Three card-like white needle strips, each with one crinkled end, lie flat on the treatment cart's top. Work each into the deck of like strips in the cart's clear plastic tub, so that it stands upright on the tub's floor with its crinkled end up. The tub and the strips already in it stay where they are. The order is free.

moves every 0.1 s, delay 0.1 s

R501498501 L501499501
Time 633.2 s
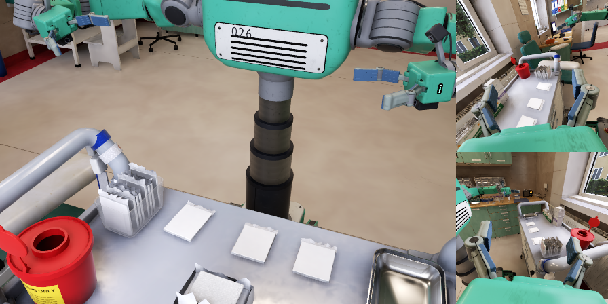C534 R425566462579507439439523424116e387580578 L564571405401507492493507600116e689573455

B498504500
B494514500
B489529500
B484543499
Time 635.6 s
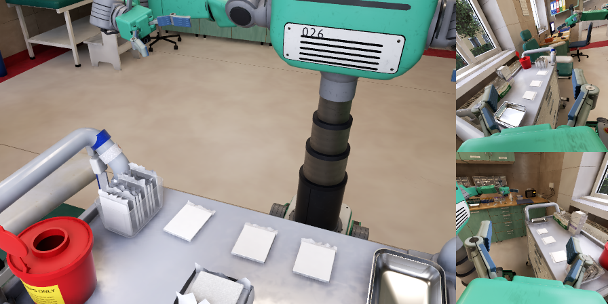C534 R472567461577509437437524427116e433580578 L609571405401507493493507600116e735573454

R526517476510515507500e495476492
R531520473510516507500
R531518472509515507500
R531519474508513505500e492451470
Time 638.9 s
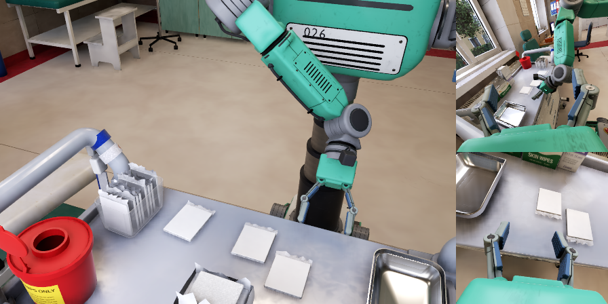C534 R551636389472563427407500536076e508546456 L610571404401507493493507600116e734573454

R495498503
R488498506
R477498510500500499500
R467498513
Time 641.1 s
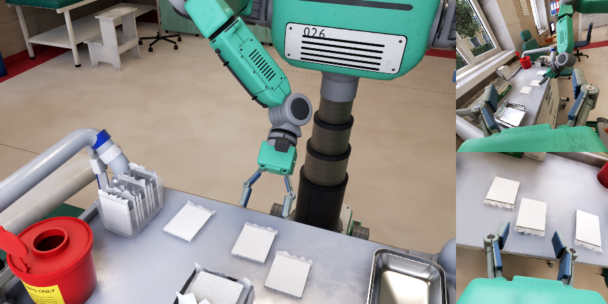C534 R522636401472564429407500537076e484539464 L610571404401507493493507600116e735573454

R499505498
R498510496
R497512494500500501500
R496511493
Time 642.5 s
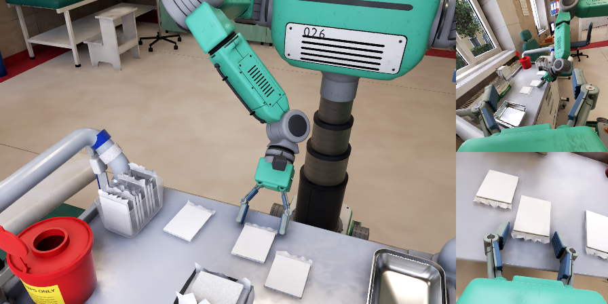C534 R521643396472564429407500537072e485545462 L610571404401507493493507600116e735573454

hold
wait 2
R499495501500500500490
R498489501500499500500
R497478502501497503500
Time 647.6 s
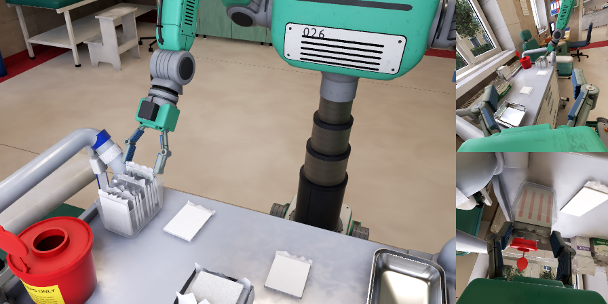C534 R459620416472576441590500457067e488504486 L610571404401507493493507600116e735573454

R500515502
R499514501501500499510
R499506501501500499507
R500502503
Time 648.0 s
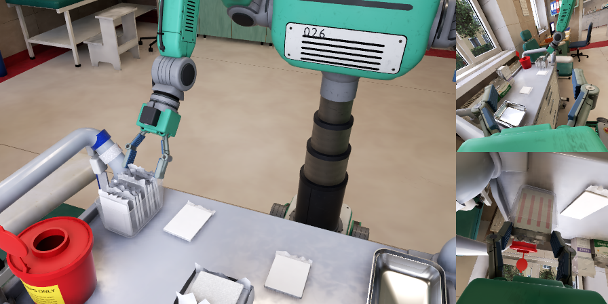C534 R459623416471575440590500457068e487506484 L610571404401507493493507600116e735573454

hold
hold
hold
hold
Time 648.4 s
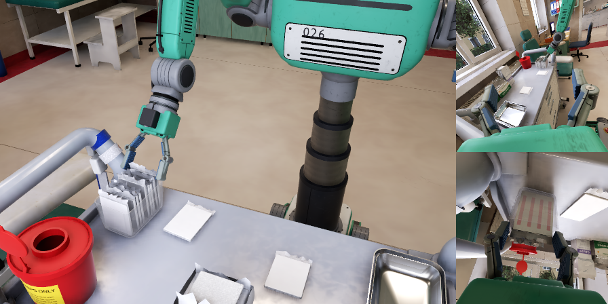C534 R459624416472576441590500457075e487506484 L610571404401507493493507600116e735573454

hold
hold
hold
hold
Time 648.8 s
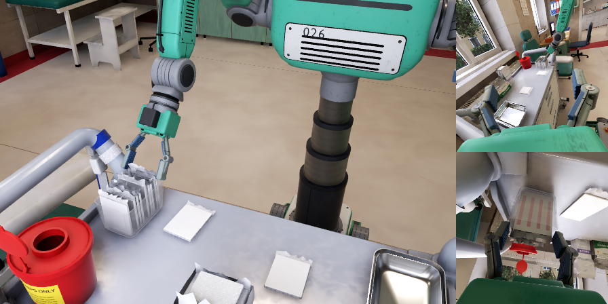C534 R459623416472576441590500457075e487506484 L610571404401507493493507600116e735573454

hold
hold
hold
hold
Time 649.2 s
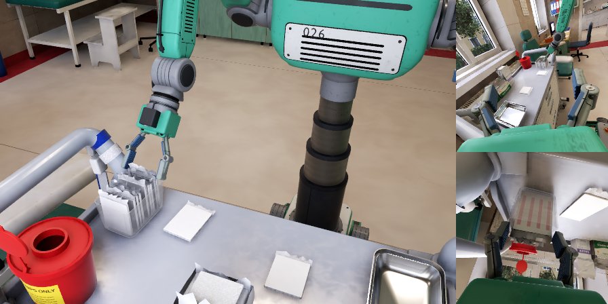C534 R459623416472576441590500457075e487506484 L610571404401507493493507600116e735573454

R500492501500502499500
R501485501499504497500
R504475501496510493500
R507470502493516488500
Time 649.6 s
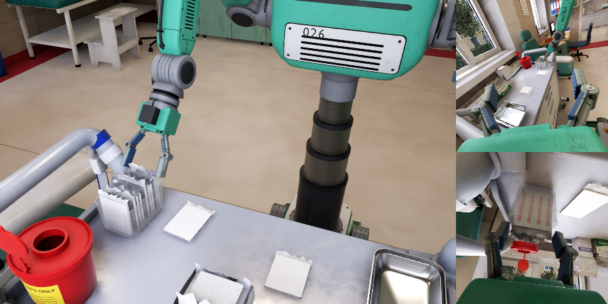C534 R459621416471576442589499454075e488504485 L610571404401507493493507600116e735573454

R510468501489523483500
R512472501487528478500
R514480501486531475500
R514487501485532475500
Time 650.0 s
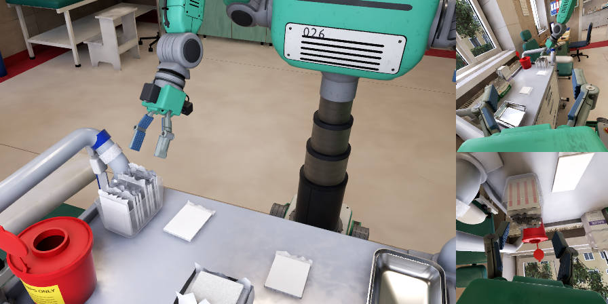C534 R463609416471575440568472432075e491497493 L610571404401507493493507600116e735573454

R515493501485533475500
R515497501485532474500
R515500501485532474500
R514503501484532474500
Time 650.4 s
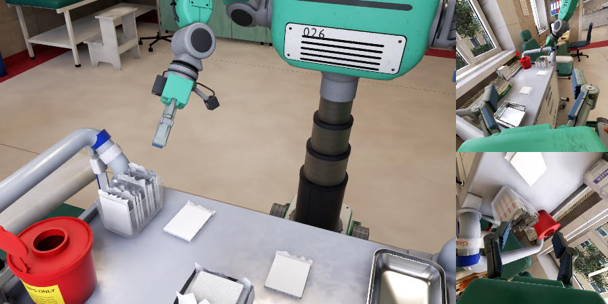C534 R470606416469573439516440421075e487496497 L610571404401507493493507600116e735573454

R515505501484531474500
R515507501484531473500
R515509501484531473500
R515512501484531473500
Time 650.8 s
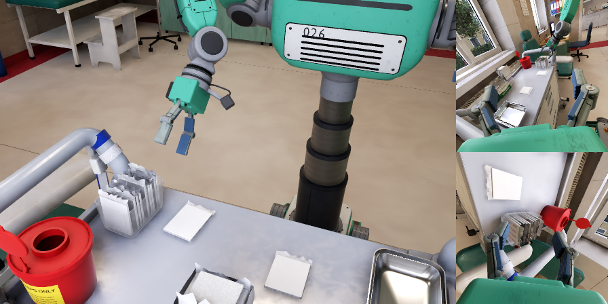C534 R476608416468571437458430442075e473502498 L610571404401507493493507600116e735573454

R515515500483530473500
R515517500483530473500
R515520501483530473500
R515523501483529473500
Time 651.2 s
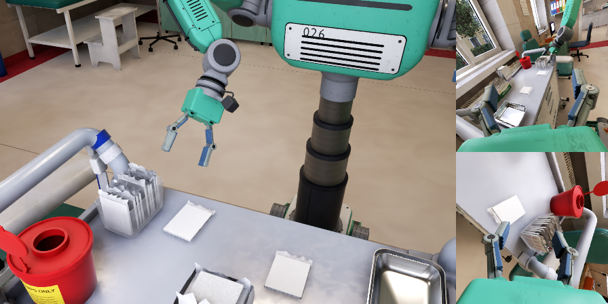C534 R483614416467569435417446486075e460516495 L610571404401507493493507600116e735573454

R514528501483528473500e486546481
R512532501484526475500e489547481
R510533501487521480500e493546482
R507530501491516485500
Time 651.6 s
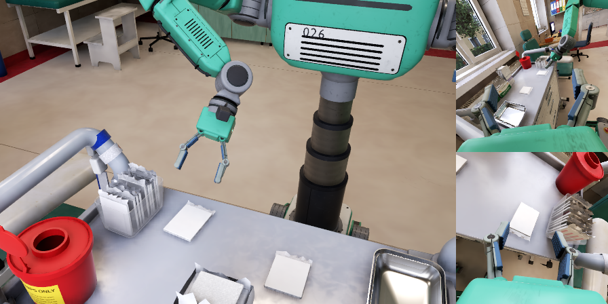C534 R488626416465566434407482531075e453535488 L610571404401507493493507600116e735573454

R505522501494509491500
R503513502497504495500
R501505502
hold
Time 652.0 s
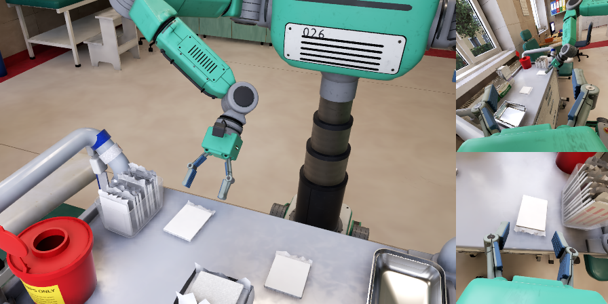C534 R491636416465566433412500547075e452547484 L610571404401507493493507600116e735574454

R499499501500500500500
hold
hold
R499501500
R498505498
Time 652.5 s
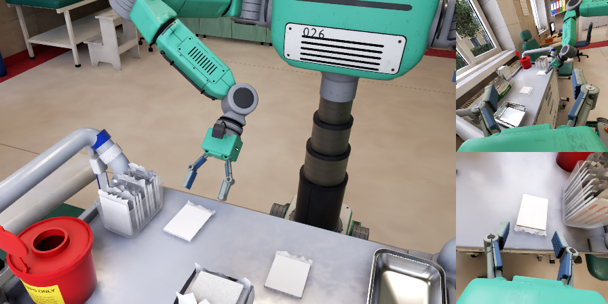C534 R491636416465566433412500547075e452548484 L610571404401507493493507600116e735574454

R497509496
R496511495
R495510494
R496508494
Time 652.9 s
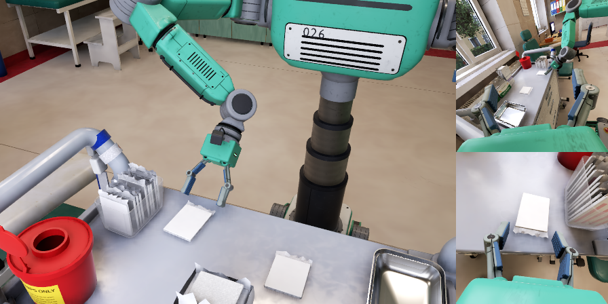C534 R490640414465566433412500547075e452550482 L610571404401507493493507600116e735573454

R496504495
R498502498
hold
R499499501
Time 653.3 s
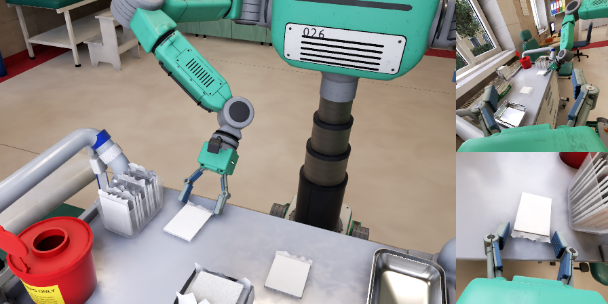C534 R489643411465566433412500547075e452552482 L610571404401507493493507600116e735573454

R499499501500500501485
hold
hold
hold
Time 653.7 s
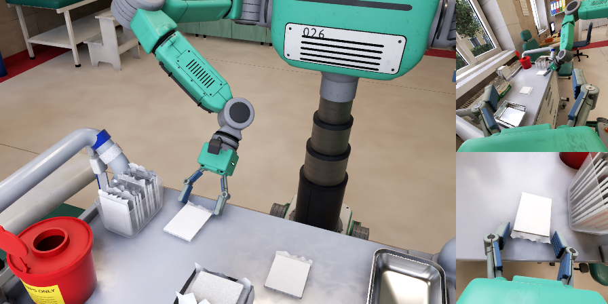C534 R488643411464565433412499547075e453552481 L610571404401507493493507600116e735574454

hold
hold
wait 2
R499495501500500500490
R499489501
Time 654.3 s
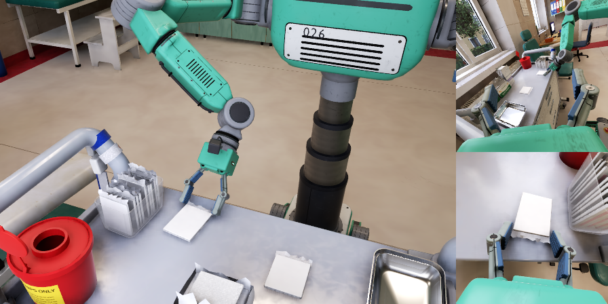C534 R489643411464565433412500547067e453552481 L610571404401507493493507600116e735573454

R499476501501498502500
R498464501503495505500
R496452501506490509500
R493445501508485514500
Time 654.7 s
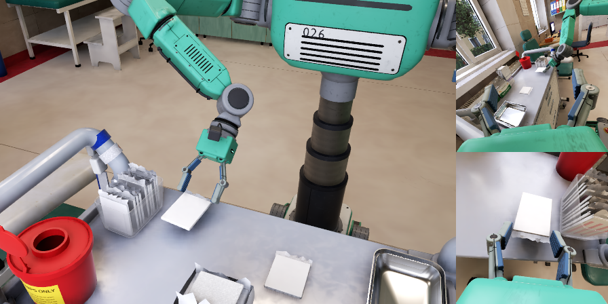C534 R488632411465566434410494542067e452545484 L610571404401507493493507600116e735573454

R490444500512479519500
R488448500514476523500
R486454500516473526500
R485461500516471527500e526452520
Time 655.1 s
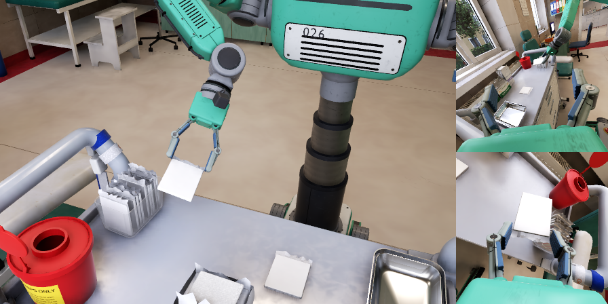C534 R484611411466567434408463510067e455523493 L610571404400507493493507600116e735574454

R485466499516470527500e528458517
R485470499516470527500e528464514
R484475500516470527500
R484478500516470527500
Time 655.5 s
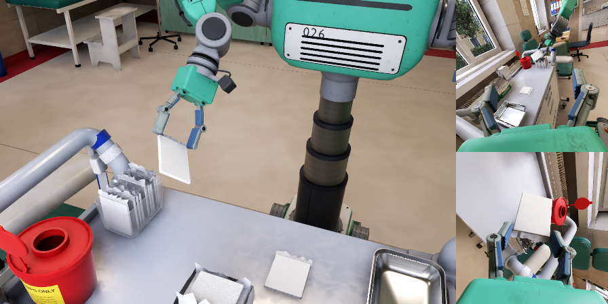C534 R478598410468569436434435463067e466505502 L610571404401507493493507600116e735573454

R483481500516470527500
R484483500516470527500
R484486500515469526500
R484488500515469526500
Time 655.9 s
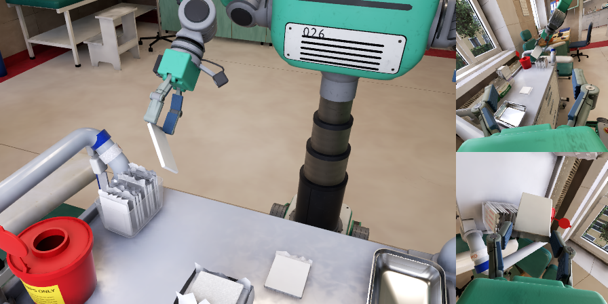C534 R471590409468571438485431429067e479495505 L610571404401507493493507600116e735573454

R483490499515469526500
R483492500515468526500
R483494499515468526500
R483497500515468526500
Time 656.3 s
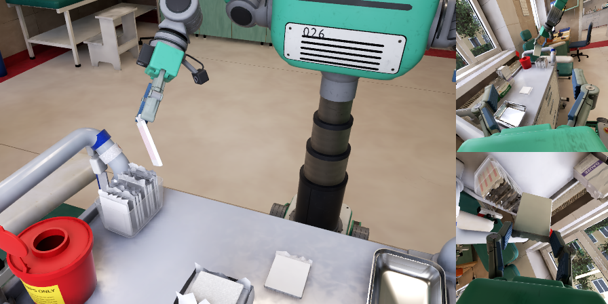C534 R464587409470573439541452422067e496489503 L610571404401507493493507600116e735573454

R484503500514469525500
R483510501514471523500
R483515501511476519500
R486517501508481514500
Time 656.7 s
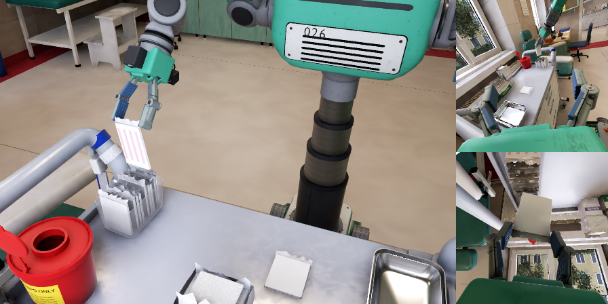C534 R458589408470575441582488444067e504491496 L610571404401507493493507600116e735573454

R491515501504489508500
R495510501502495504500
R499505501501498502500
hold
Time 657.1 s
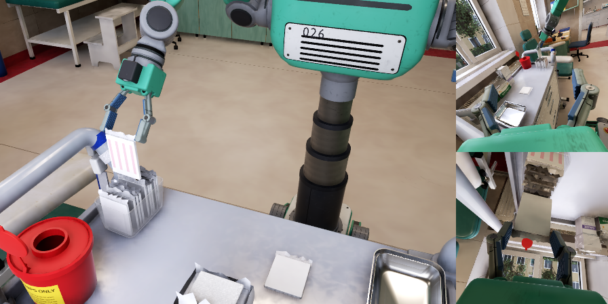C534 R454595407471576441590501456067e494494495 L610571404401507493493507600116e735573454

hold
hold
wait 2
R499499502
R499500503
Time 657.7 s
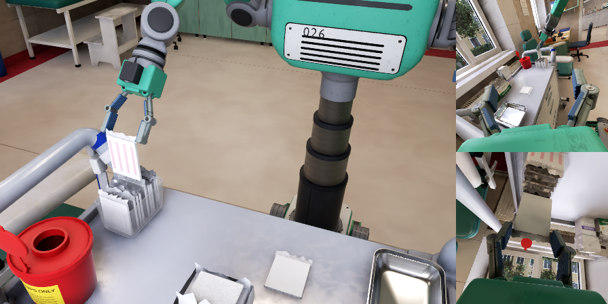C534 R455595407470576442590501456067e494494495 L610571404401507493493507600116e735573454

hold
hold
hold
hold
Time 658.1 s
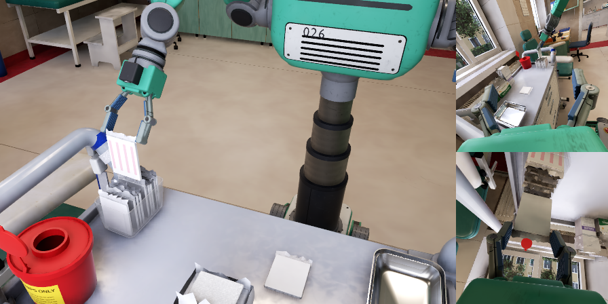C534 R455596408471576442590501456067e494494495 L610571404401507493493507600116e735573454

R499500501
R499502501
R500506501
R500509502500499500500
R500511502
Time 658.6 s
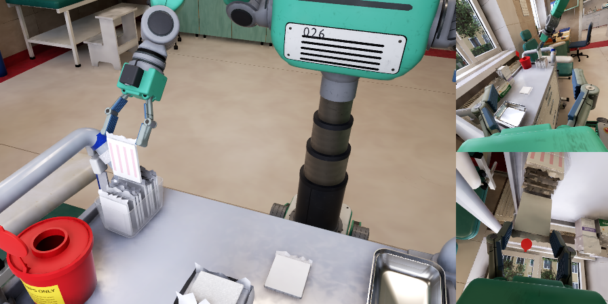C534 R455598407470576442590501456067e492495495 L610571404401507493493507600116e735573454

R499512502
R499516502
R500519501
R499523501
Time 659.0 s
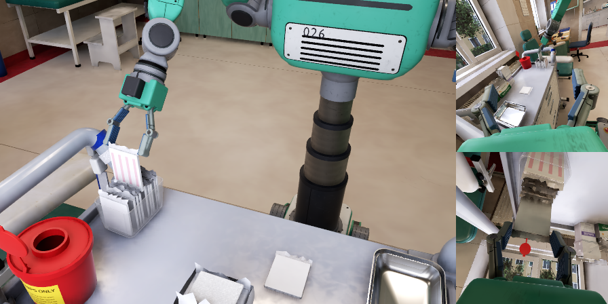C534 R455604408471576442590501457067e485498495 L610571404401507493493507600116e735573454

R499525501
R499525502499500500500
R499522502
R500517502
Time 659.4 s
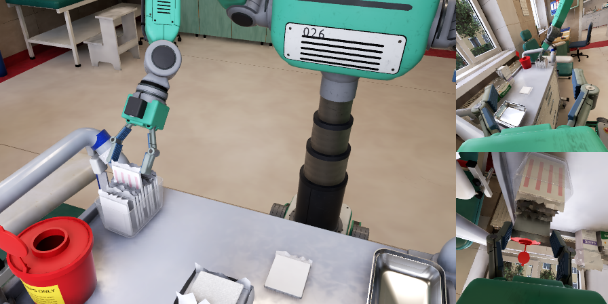C534 R454614408471575441590501457067e474506493 L610571404401507493493507600116e735573454

R500513501
R500508501
R500505502500500500510
R500503502500500500508
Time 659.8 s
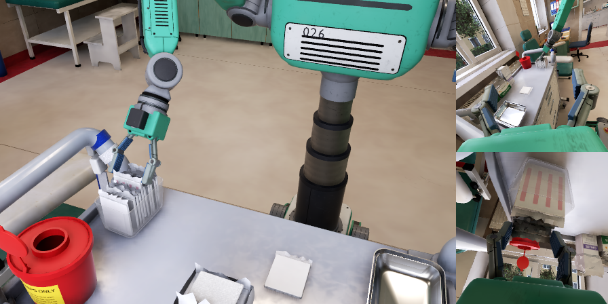C534 R454619407471575441590501457067e469511491 L610571404401507493493507600116e735573454

hold
hold
hold
hold
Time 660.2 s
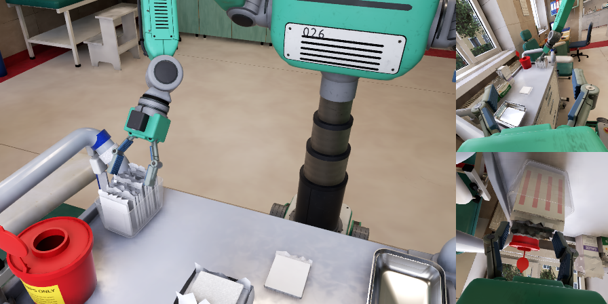C534 R454621407471575441590501457076e469512491 L610571404401507493493507600116e735573454

hold
hold
hold
R500493501
